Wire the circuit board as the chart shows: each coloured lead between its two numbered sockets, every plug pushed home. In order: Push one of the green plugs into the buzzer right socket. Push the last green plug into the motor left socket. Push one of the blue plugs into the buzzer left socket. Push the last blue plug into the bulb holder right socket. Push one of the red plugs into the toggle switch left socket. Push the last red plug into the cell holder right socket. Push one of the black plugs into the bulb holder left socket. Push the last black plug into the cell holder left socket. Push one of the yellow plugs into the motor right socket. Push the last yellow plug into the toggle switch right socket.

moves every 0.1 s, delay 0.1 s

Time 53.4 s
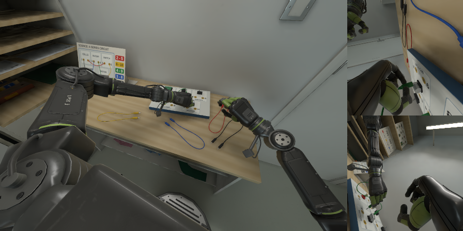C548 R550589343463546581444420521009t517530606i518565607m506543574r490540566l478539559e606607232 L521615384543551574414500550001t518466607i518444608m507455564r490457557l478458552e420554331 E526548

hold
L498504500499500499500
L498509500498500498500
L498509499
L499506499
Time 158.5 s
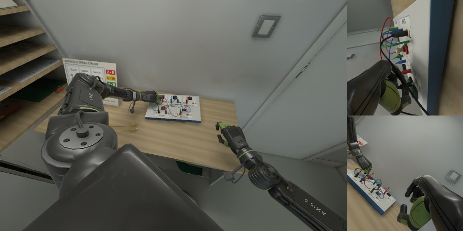C550 R550617323481569569475428565009t518530606i518564607m506543574r490540566l479539560e613592214 L467646416531551580406503535001t516465606i519444608m507455564r490457557l478458551e419567336 E540550

Lt502492496i501508496
hold
L499500498
L500496498
L500493499
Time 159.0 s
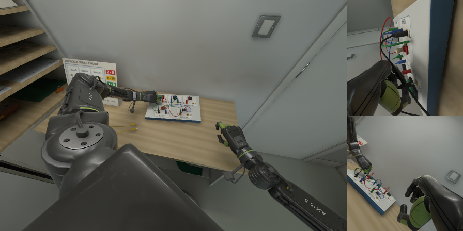C550 R550617323481569569475428565009t518530606i518564607m506543574r490540566l479539560e613591214 L467645416531552580406503535001t517465606i519444608m507455563r489457556l478458551e419566336 E540550

L501492499t501493497i501507497
L501493499t501496498i501505498
Lt501497499i501504498m500500501
Lr500500501l500500501
Lm500500502
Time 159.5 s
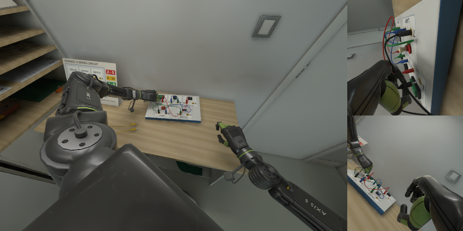C550 R550617322481569569475428565009t518530606i518564607m506543574r490540566l479539560e613591214 L467643416531552580406503535002t517466606i519444608m507455564r489457556l478458551e418565335 E540550

hold
hold
L501499501
L502500502
L502502501501500499500
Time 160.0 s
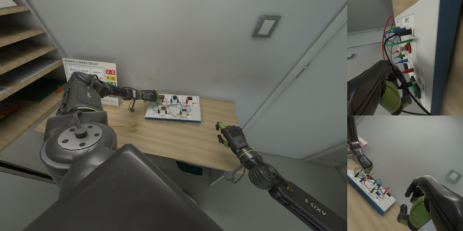C550 R550617322481569569475428565009t518530606i518564607m506543574r490540566l479539560e613591214 L467644417531552580406503535002t517466607i519444608m507455565r490457557l478458552e419566336 E540550

L501503500
L500504499
L500504498
L499502497
L499499496
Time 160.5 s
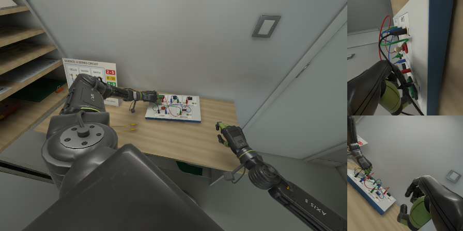C550 R550617322481569569475428565009t518530606i518564607m506543574r490540566l479539560e613591214 L467646417532551580406504535002t517466607i519444608m507455565r490457557l478458552e420568336 E540550

L498499496t501494498
L498499496t501495498m500500499
hold
hold
Lt501496498
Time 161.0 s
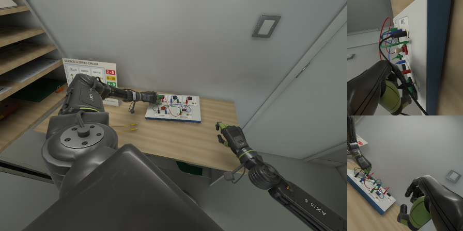C550 R550617322481569569475428565009t518530606i518564607m506543574r490540566l479539560e613591214 L467646416532551580406504535001t517466606i519443608m507455564r490457557l478458552e419567336 E540550

Lm500500501
Lt501494497i501506497
L501500498t502490495i502510495l501501501
Lt502485492i502514492l501500500
L501501498t503483491i503516490m500500499r500500499
L500502499t503481489i502517488m500500498
L499503499l500500499
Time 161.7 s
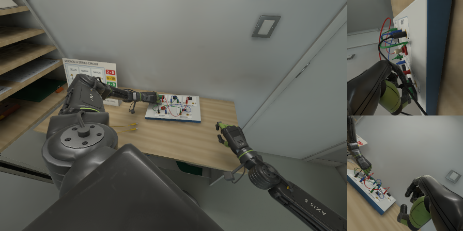C550 R550617323481569569475428565009t518530606i518564607m506543574r490540566l479539560e613592214 L467647416532551580406504535000t516465606i519444608m507455564r490457557l478458552e419568336 E540550

L499504499
L499505499
L499506499
L499507498
L498508498
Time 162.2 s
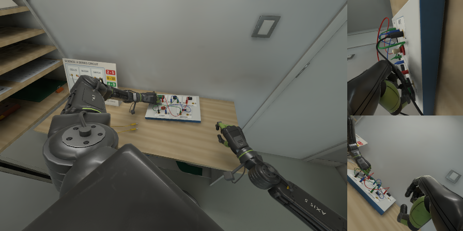C550 R550617323481569569475428565009t518530606i518564607m506543574r490540566l479539560e613592215 L467648417532550580406504535000t515464606i519444607m507455563r490457557l478459551e421570337 E540550

L498510498
L498511499
L498511499
L498512498
hold
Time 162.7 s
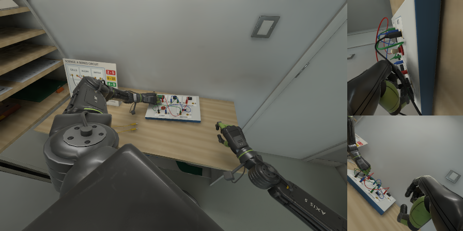C550 R550617323481569569475428565009t518530606i518564607m506543574r490540566l479539560e612592215 L467649417532550581406505534000t513463605i519444607m507455563r490457556l478459551e422571338 E540550

L498512498
hold
hold
L499505498500500501500
L500499498500500500500t507483491i503517489
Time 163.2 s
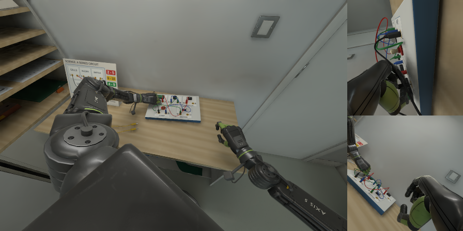C550 R550617323481569569476428565009t518530606i518564607m506543574r490540566l479539560e612592215 L467649417532550581406505534000t512463605i519444607m507455563r490457556l478459551e422571338 E540550

L500498499t506488494i502512493m500501502r500500501l500501501
Lt505498499i500502498m499501507r500501504l501502505
Lt504505501i499494500m499500508r500501506
Lt503506501i498493500m499499507r500501504l501501507
Lt502505501i498493500m500500505r500500503
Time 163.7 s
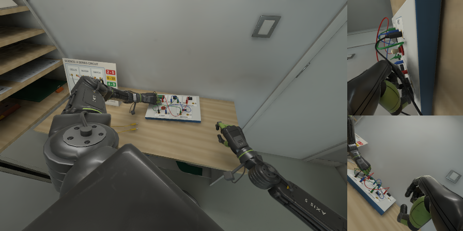C550 R550617323481569569475428565009t518530606i518564607m506543574r490540566l479539560e613591214 L467649416532550580406505534005t517467606i519439608m506456571r490459562l479461556e421570336 E540550

Li499497500r500500503
L500498499501500500500i499500500r500500503
Lt500499500m500500502
Lr500501501
L501498499r500501501
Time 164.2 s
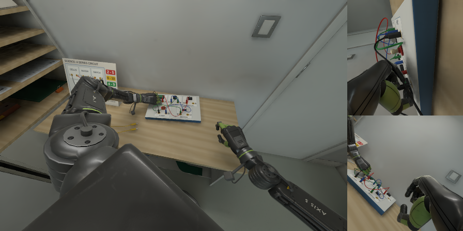C550 R550617322481569569475428565009t518530606i518564607m506543574r490540566l479539560e613591214 L467649416532550581406505534008t518469606i518437608m506456574r490459565l479461560e421570336 E540550

L501496499499500501500
L500495499499500502500e502494503
L500494499m500500501r500500501e501495502
L501494499t500496500i501505500
L499496498m500500499
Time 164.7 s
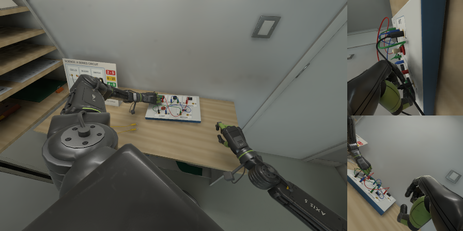C550 R550617322481569569475428565009t518530606i518564607m506543574r490540566l479539560e613592214 L467648416531551580406504534006t518468606i518437608m506457575r490460566l479461560e420568336 E540550

Lt500496500i501505500m500500499
Lt499502500i500505500
Li500505500
Lt500498498i500504498r500500499
Lt501488495i502510494m500500498r500500497l500500498
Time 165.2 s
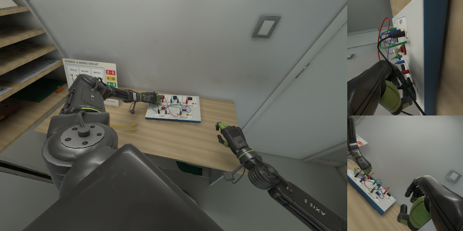C550 R550617322481569569475428565009t518530606i518564607m506543574r490540566l479539560e613592214 L467648416531551580406504534003t517468606i518444608m506457574r490460566l479461560e420568336 E540550

L500499499t502482491i503514490m500500497
Li503514491m500500497r500500497l501500497
Lt502484491m500500497r500500497
Lt502486493i503514492m500500497l501499497
Lt501490495i502510494m500500497r500500497
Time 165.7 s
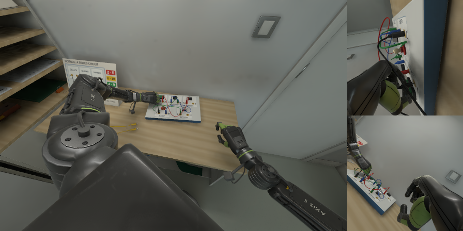C550 R550617322481569569475428565009t518530606i518564607m506543574r490540566l479539560e613592214 L467648416531551580406504534000t517465606i519444608m506457569r490460562l479460556e420568336 E540550

Lt501492496i502508495m500500497l500500498
Lt501489494i502511493m500500497r500499497l500500498
L499500499t502487493i502513492m500500497l500500498
L498501499t502486492i502514491m500500497r500499497l500499498
L497503499t502484490i502516489m500499498l500499498
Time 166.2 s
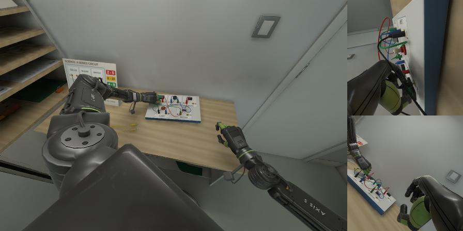C550 R550617323481569569475428565009t518530606i518564607m506543574r490540566l479539560e612592214 L467648416531551580406504534000t517465606i519444608m506456565r490459558l479460553e420568336 E540550

L498503499t503482489i503517488m500499498r500499498
L499504499m500499499l500499499
L499505499t503483490r500498499
L498506498
L498508498
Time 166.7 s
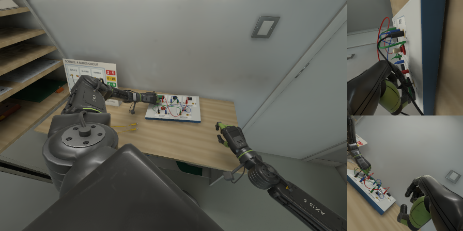C550 R550617323481569569475428565009t518530606i518564607m506543574r490540566l479539560e612592214 L466648417532550580406504534000t516464606i519444608m506455563r490457556l478458551e421569337 E540550

L498509498
L498510498
L498511498
L498511499
hold
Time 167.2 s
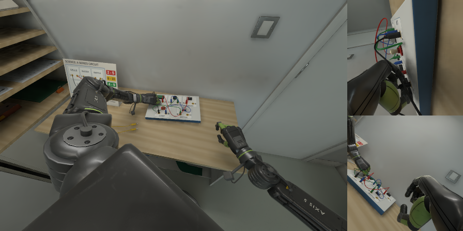C550 R550617323481569569475428565009t518530606i518564607m506543574r490540566l479539560e612592215 L466650417532550580406504534000t514464605i519443608m506455563r490457556l478458551e422571337 E540550

L498507499
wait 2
L498503499
L498500499t504487494i502514492
L498499499t501496498i500505497
Lt500501500i500499500
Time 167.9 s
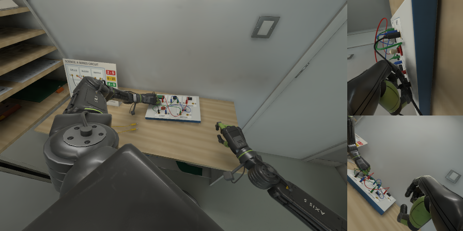C550 R550617323481569569475428565009t518530606i518564607m506543574r490540566l479539560e612592214 L466650416532551580406504534000t515464605i519443608m506455563r490457556l478458551e421570337 E540550

Lt500504501i500497500
Lt500506502i500495500
Lt501510501i499490499m500501505r500502504l501502502
Lt502506501i498490499m500502507l501503503
Lt502503500i498494500m500502508r500502507l500502506
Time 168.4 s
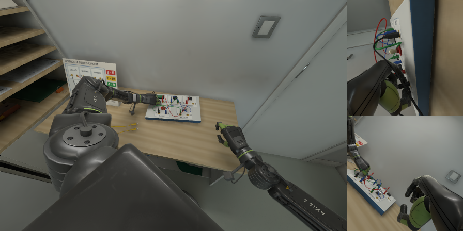C550 R550617322481570569475428565009t518530606i518564607m506543574r490540566l479539560e613592214 L466651416531551580406504534011t515472606i518435608m506456565r490458557l478459552e421570336 E540550

R501499499501499500500 L500495498t502500500i499500500m500500506l500501504
R505500506503496496500 L500485497499500498500i500502500m500499504r499500504
R510500514505493491500 L498472494497499495500r500500502l501500502
R514500522508489486500 L496461490494497491500m500500502r500500502
R517502528510486483500 L494455486491496487500m500500501r500500502
